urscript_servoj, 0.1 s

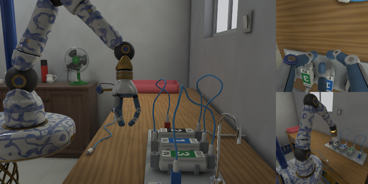R joints -18 18 -17 120 -17 43 -46, 446 -54 132, 2 -29 -96, 50 83 -24, 23, tips 0 -19 147, 17 10 146, -17 10 147. Torso joints 513. Base. Camera 548 -875 384, -7 98 -17, 100 7 -1
servoj([-0.3072, 0.3099, -0.2956, 2.0950, -0.2992, 0.7553, -0.8021])
rq_move(213)
set_thumb([0.000, -0.019, 0.147])
set_index([0.017, 0.010, 0.146])
set_middle([-0.017, 0.010, 0.147])
set_torso([0.513])
set_base([0.000, 0.000, 0.0000])

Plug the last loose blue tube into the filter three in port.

servoj([-0.5207, 0.3503, -0.2892, 2.1513, -0.4690, 0.9045, -0.5613])
rq_move(212)
set_thumb([0.000, -0.020, 0.147])
set_index([0.017, 0.010, 0.147])
set_middle([-0.018, 0.010, 0.147])
set_base([0.000, 0.000, -0.0002])
